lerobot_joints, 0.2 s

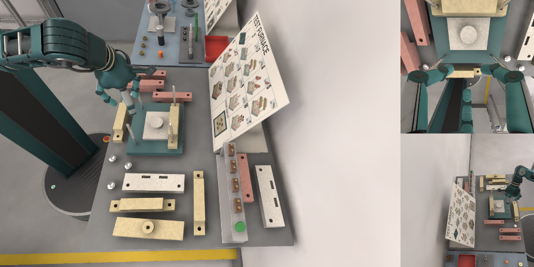R joints -20 3 107 39 -96 113, 362 176 149, 0 0 -100, 9 -100 0, 59, tips 0 -38 153, 33 19 153, -33 19 153. Torso joints 811. Base. Camera 742 -37 605, -26 47 -85, 83 56 5
{"j1.pos": -19.8, "j2.pos": 2.6, "j3.pos": 106.6, "j4.pos": 39.0, "j5.pos": -95.8, "j6.pos": 113.3, "grip.pos": 40, "thumb_x.pos": 0.0, "thumb_y.pos": -37.8, "thumb_z.pos": 152.9, "index_x.pos": 32.6, "index_y.pos": 18.8, "index_z.pos": 152.9, "middle_x.pos": -32.7, "middle_y.pos": 18.9, "middle_z.pos": 152.6, "t1.pos": 811.4, "forward.pos": 0.0, "left.pos": 0.0, "turn_left.pos": 0.0}

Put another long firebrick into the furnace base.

{"j1.pos": -19.7, "j2.pos": 2.9, "j3.pos": 106.0, "j4.pos": 39.1, "j5.pos": -95.7, "j6.pos": 113.1, "grip.pos": 40, "thumb_x.pos": 0.0, "thumb_y.pos": -38.0, "thumb_z.pos": 153.0, "index_x.pos": 32.5, "index_y.pos": 19.2, "index_z.pos": 152.8, "middle_x.pos": -33.0, "middle_y.pos": 18.9, "middle_z.pos": 152.6, "t1.pos": 811.4, "forward.pos": -42.3, "left.pos": 0.0, "turn_left.pos": 0.1}
